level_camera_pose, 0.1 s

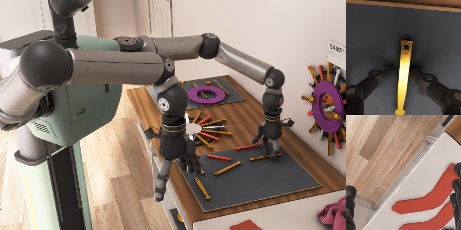R -20 671 994, 0 100 0, 56 0 83, 126, tips 0 -75 145, 23 74 147, 0 74 147, -23 74 147. L 338 914 1515, 1 100 1, 28 0 -96, 18, tips 0 19 144, 23 -100 131, 0 -17 146, -23 -99 132. Base. Camera 939, -2 43 90, 100 4 0
R495668498500600500556500583126t500500500i500500500m500500500r500500500 L584729629501600501528500404018t500500500i500500500m500500500r500500500 B500500500

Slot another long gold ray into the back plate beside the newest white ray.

L584729629501600501528500404023t500502501i500497497m500497501r500497497
